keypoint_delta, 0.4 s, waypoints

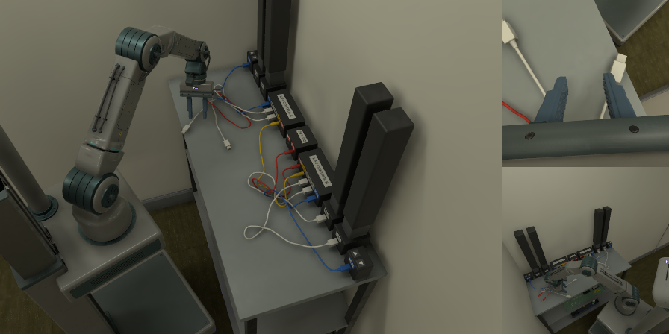R -189 1104 1116, -2 90 -43, -100 0 5, 40. Base. Camera 1168, 0 78 62, 100 0 0

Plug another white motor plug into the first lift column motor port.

R475516485456501487467500531 B500500500
